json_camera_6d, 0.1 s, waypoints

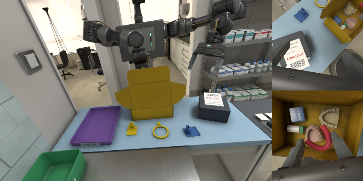R 59 19 678, 20 95 25, -95 25 -17, 55. L 311 -99 576, -33 93 18, -55 -34 76, 110. Base. Camera 464, -14 -86 -49
{"right": {"position": [0.059, 0.019, 0.678], "rotation": [0.223, 0.210, -0.952, -0.954, 0.246, -0.169], "gripper": 0.055}, "left": {"position": [0.311, -0.099, 0.576], "rotation": [-0.769, -0.153, -0.620, -0.547, -0.344, 0.763], "gripper": 0.110}, "base": [0.000, 0.000, 0.000]}

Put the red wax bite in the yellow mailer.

{"right": {"position": [0.091, 0.052, 0.697], "rotation": [0.236, 0.201, -0.951, -0.950, 0.252, -0.183], "gripper": 0.053}, "left": {"position": [0.310, -0.099, 0.576], "rotation": [-0.764, -0.161, -0.625, -0.549, -0.346, 0.761], "gripper": 0.110}, "base": [0.000, 0.000, 0.000]}
